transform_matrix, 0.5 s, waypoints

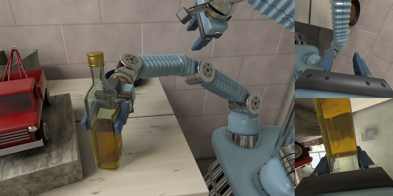R 639 268 871, 20 94 -26, -98 21 0, 66. L 395 42 1017, 16 -75 -64, 16 -62 77, 53. Camera 539 636 1132, -1 -88 -47, -100 1 -1
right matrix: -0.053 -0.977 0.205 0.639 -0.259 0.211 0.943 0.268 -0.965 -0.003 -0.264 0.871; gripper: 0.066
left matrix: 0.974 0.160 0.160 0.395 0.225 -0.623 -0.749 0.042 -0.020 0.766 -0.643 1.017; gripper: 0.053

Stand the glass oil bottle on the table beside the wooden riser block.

right matrix: -0.060 -0.977 0.203 0.639 -0.255 0.211 0.944 0.267 -0.965 0.005 -0.262 0.870; gripper: 0.090
left matrix: 0.974 0.160 0.160 0.395 0.226 -0.623 -0.749 0.042 -0.020 0.765 -0.643 1.018
